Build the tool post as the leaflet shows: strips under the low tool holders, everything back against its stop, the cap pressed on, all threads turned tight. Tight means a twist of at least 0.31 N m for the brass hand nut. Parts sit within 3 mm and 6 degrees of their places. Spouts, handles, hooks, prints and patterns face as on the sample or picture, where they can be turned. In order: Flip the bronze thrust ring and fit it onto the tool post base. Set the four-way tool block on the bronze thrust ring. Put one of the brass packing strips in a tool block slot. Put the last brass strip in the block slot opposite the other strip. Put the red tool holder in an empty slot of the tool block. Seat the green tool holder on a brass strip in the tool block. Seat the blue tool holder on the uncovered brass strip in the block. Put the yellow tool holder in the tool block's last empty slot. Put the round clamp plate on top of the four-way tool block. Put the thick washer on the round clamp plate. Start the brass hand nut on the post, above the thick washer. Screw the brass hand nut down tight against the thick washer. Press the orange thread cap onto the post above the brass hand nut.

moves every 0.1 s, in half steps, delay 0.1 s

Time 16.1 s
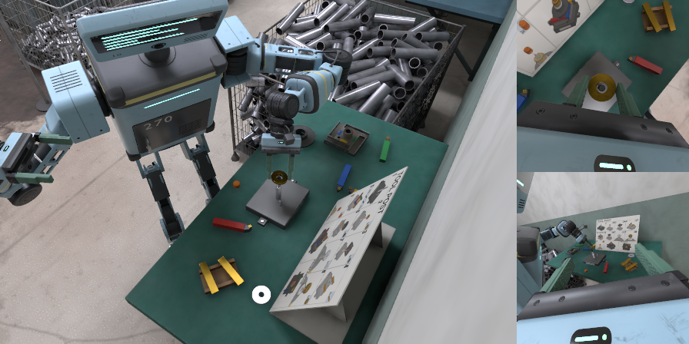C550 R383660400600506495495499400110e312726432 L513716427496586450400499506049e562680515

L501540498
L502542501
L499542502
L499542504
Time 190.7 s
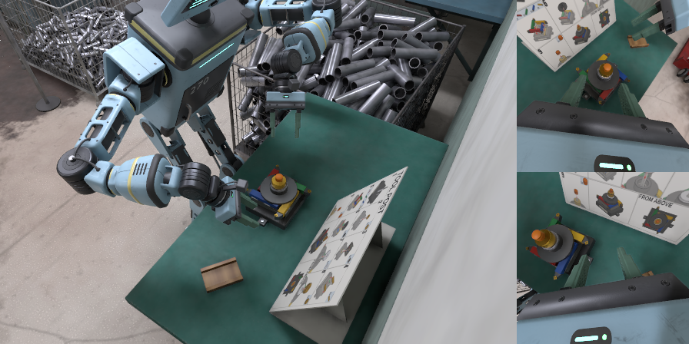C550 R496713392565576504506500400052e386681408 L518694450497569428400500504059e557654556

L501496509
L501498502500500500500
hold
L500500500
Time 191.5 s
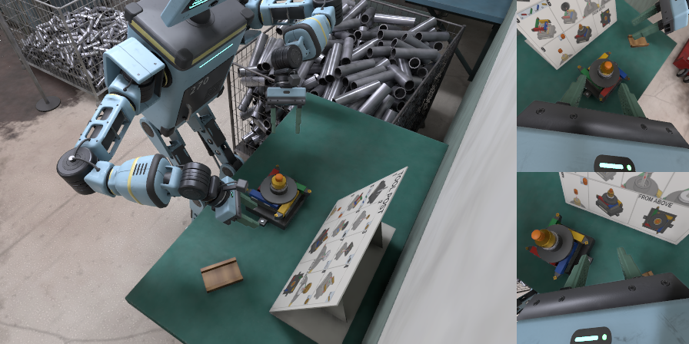C550 R496713392565576504506500400052e386681408 L518693452497570428400500504059e558653559

hold
hold
hold
hold
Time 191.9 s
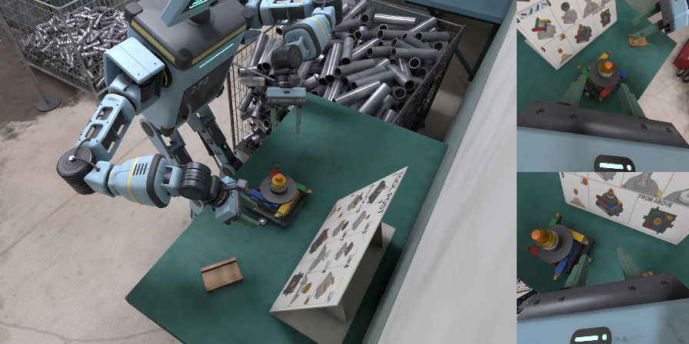C550 R496713392565576504506500400052e386681408 L518693452497570428400500504059e558653559

done
